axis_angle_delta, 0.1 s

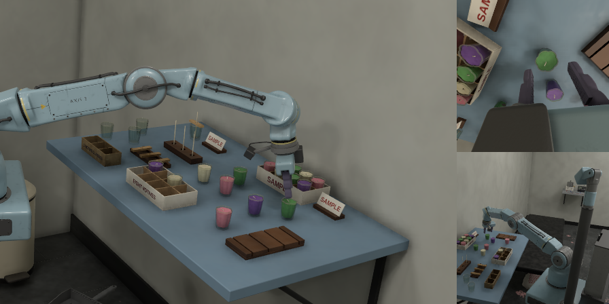R 798 -180 83, 22 -10 -97, -42 -91 0, 51. Base. Camera 20 -1760 806, 34 87 -35, 94 -32 11

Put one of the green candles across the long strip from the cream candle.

position: 0.0 0.0 -0.2; rotation: -0.24 -0.95 -0.19 0.2
base: 0.0 0.0 0.0
